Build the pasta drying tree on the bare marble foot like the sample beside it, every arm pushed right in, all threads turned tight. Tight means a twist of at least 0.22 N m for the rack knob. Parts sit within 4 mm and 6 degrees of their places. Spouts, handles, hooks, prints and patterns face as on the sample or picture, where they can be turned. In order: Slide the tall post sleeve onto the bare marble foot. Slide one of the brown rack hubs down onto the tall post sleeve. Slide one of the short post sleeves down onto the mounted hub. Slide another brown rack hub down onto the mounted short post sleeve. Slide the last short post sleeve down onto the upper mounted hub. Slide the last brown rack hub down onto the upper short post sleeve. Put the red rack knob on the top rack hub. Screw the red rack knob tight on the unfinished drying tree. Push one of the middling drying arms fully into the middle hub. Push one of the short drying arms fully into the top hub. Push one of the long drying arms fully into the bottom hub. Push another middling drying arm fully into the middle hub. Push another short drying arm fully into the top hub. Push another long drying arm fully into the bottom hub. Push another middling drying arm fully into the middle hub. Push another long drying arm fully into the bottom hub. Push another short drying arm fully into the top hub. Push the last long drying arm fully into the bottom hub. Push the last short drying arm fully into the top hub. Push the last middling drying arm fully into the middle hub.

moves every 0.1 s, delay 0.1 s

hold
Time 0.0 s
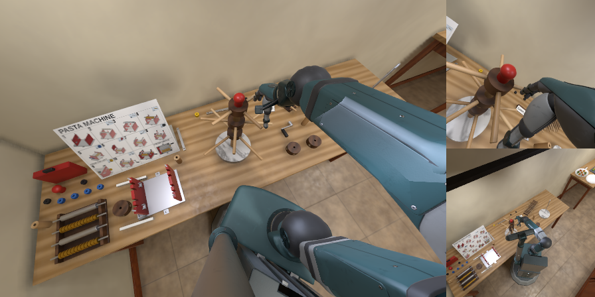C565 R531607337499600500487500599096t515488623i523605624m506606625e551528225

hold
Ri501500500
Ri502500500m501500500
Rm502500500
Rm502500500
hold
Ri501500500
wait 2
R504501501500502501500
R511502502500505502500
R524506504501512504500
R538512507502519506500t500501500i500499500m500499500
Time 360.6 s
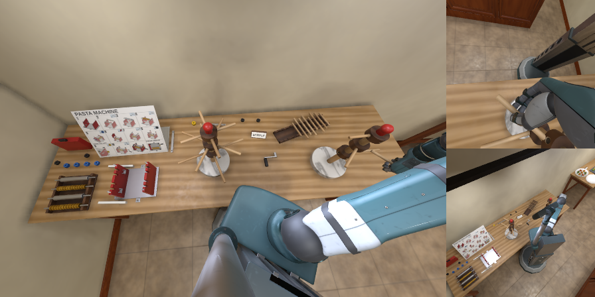C565 R681658305541580544445560442007t516535624i524557626m506557625e604553269

R495500504500499501500m500496498
R496500504i499495498
R497501503t501510497
R498501502
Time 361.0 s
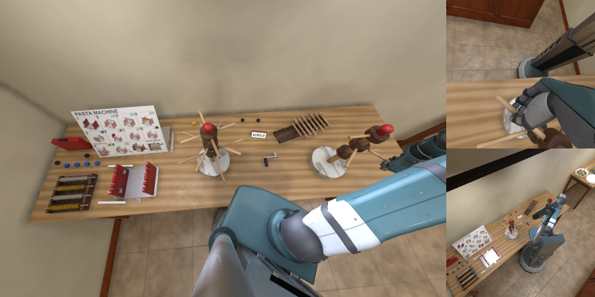C565 R679658307540580544445559441008t516535624i524557626m507557625e604553270

hold
hold
hold
R499501500
hold
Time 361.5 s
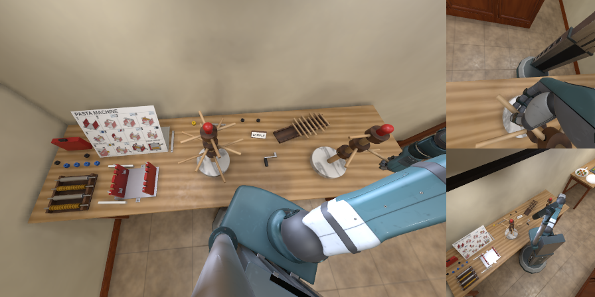C565 R679659308540580544445559441008t516535624i523557625m507557625e604553270

R498501501
hold
R499501501
R499501501
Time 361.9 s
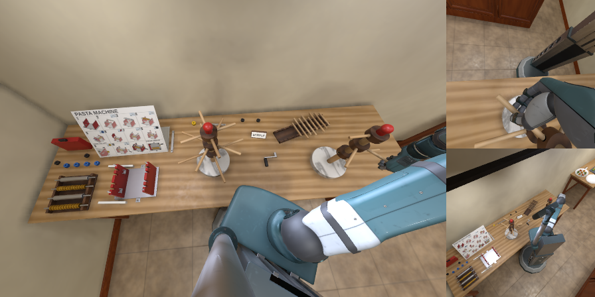C565 R678659308540580544445559441008t516535624i523557625m507557625e604553270

R499501501
R498501501
R498500502
R498499502
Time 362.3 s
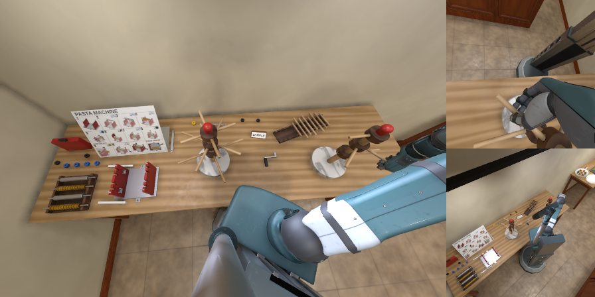C565 R678660308540580544445559441008t516535624i523557625m507557625e603553270

hold
R499499501t500512496i499494498m499495498
Rt500513496i499493498
hold
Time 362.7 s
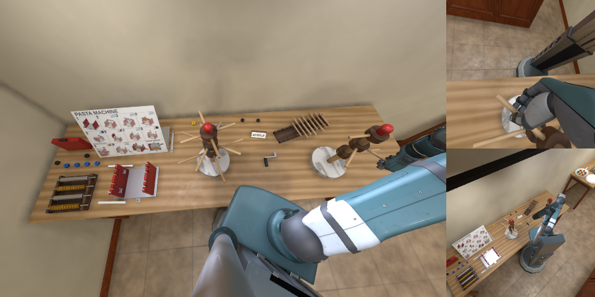C565 R678659309540580544445559441008t517535624i523557625m506557625e603553271

R499499501500499500500t500515495i499491497m500493497
R501499503500497500500t501523491i498488495m500489495
R501499504500496500500i497487495
R496500499500505500500t501524490i497487495m499489494
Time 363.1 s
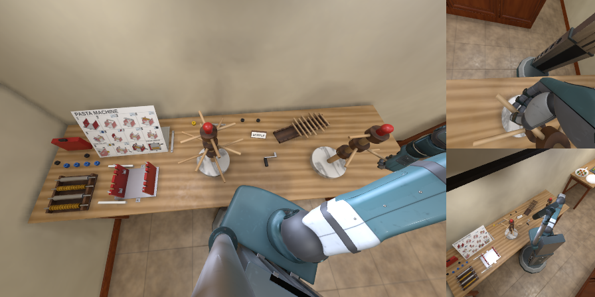C565 R678659309539580545447560440007t517536624i524557625m507557625e603553271

R491501496500512499500
R498499501500500499500
R506498508500486500500
R500501503500498500500
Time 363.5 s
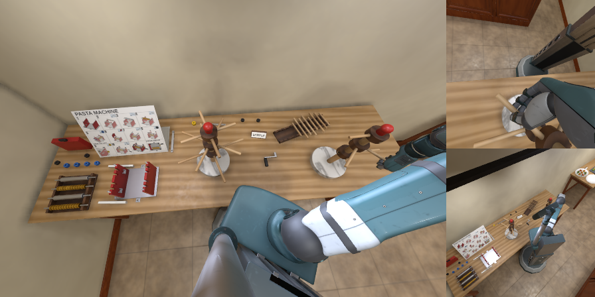C565 R678659309541580544446560441006t517536624i524557625m507557625e603552271

R491502496500514500500
R496499500500502500500
R506497507500486500500
R501501503500497500500
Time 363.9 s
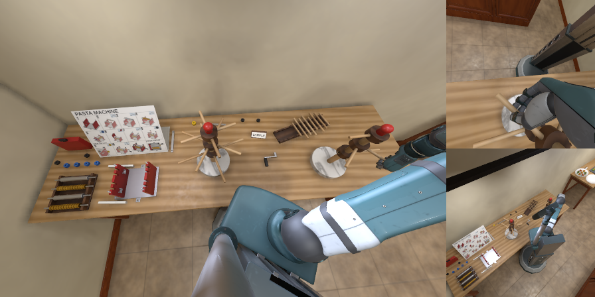C564 R677659309541580544446560441006t517536624i524557626m507557625e603552271

R492503496500513500500
R496499500500503500500
R506496507500487500500
R501500503500497500500t499523490m499489495
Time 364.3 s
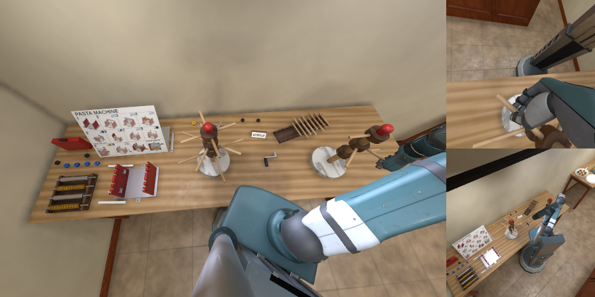C564 R677659309541580544445560442006t517536624i524557626m507557625e603552271

R492503497500512500500
R496499500500502500500t500521492i498488496m499490496
R505496506500487500500t500523491i497487495m498489495
R501501503500497500500
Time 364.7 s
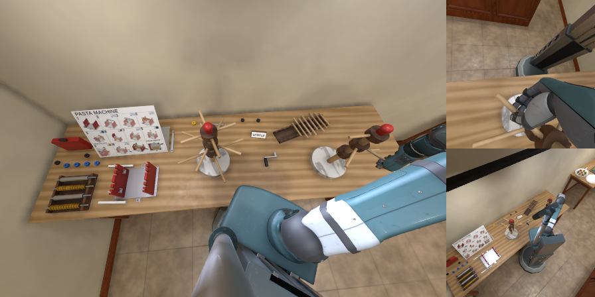C564 R677659310541580544446560441006t517536624i524557626m507557625e602552271

R492504497500512500500
R496499500500503500500
R505495507500488500500
R501500504500497500500
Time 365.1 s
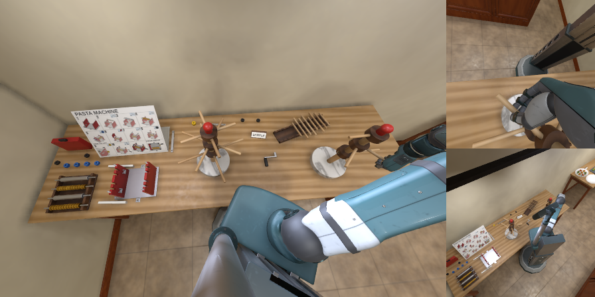C564 R677659310541580544445560442006t516536624i523557626m506557625e602552271

R492505497500511500500
R496500500500502500500
R505495506500488500500
R501500504500498500500
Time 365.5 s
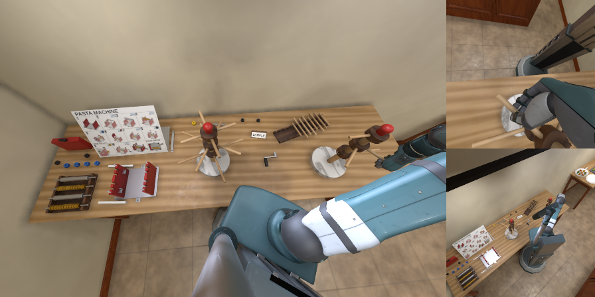C564 R677659310541580544446560441006t516536624i523557626m505557625e602552271

R493505498500512500500
R496499500500502500500
R504494506500488500500
R501500503500497500500t499523490
